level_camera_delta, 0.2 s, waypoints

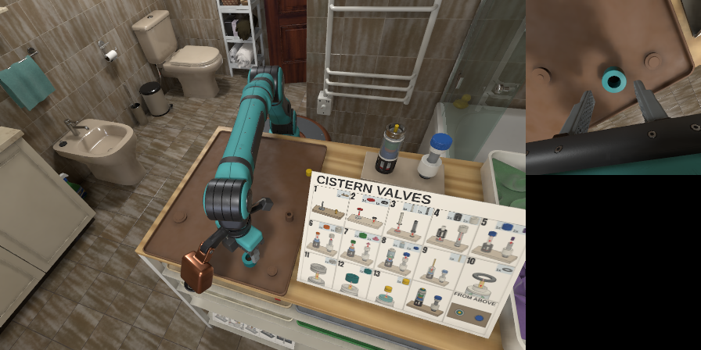R -118 670 341, 0 100 0, 76 0 -65, 56. Base. Camera 737, -8 74 66, 99 11 0

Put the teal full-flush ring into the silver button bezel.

R501500500500500500500 B500500500
